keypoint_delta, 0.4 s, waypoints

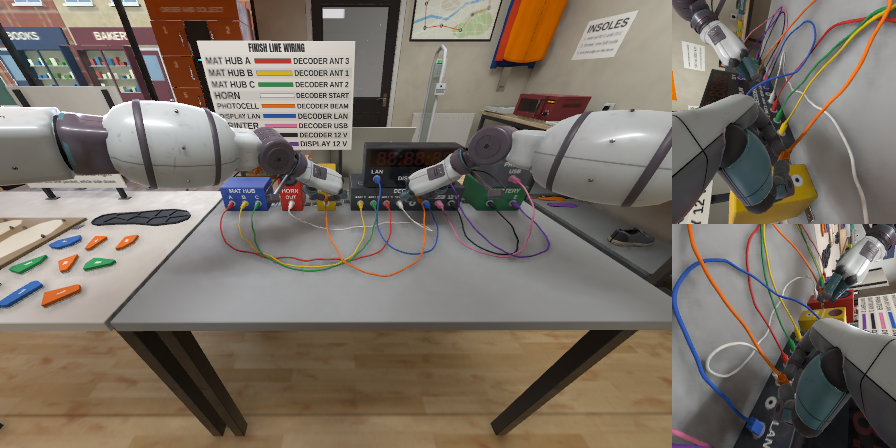R 257 316 634, 11 74 66, -99 12 3, 0, tips 24 44 133, 27 73 136, 9 56 78. L -30 316 633, -1 75 66, -100 0 -2, 0, tips 24 -44 133, 27 -73 135, 9 -56 78. Base. Head 0 33. Camera 394, 0 55 84, 100 0 0

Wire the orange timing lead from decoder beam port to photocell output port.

R508542510500500500500500500t500507497i501493496m500500500 L496542510500500500500500500t501494497i501505497m500501500 B501500500
